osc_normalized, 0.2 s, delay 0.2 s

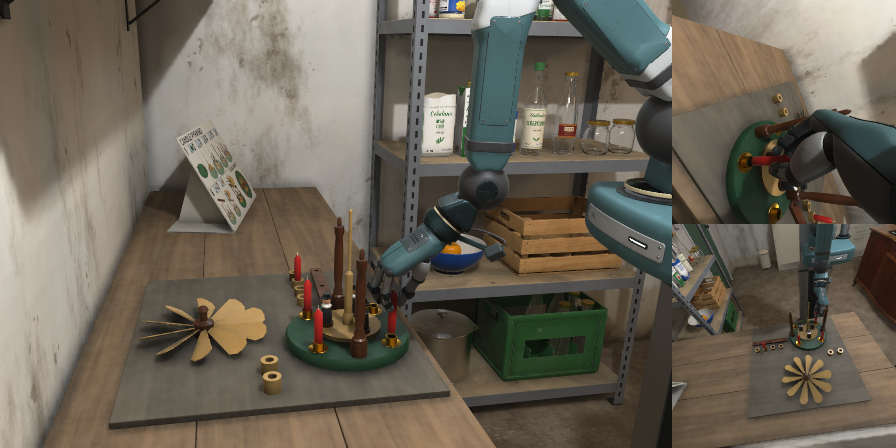R 456 -54 115, 11 -34 -94, 95 31 0, 9, tips 15 34 124, 24 58 125, 6 58 125. Camera 608 848 521, -6 -96 -29, -100 5 2

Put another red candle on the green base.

[-0.001, 0.000, -0.020, -0.006, 0.004, 0.002, 0.89, 0.000, 0.000, 0.000, 0.000, 0.000, 0.000, 0.000, 0.000, 0.000]
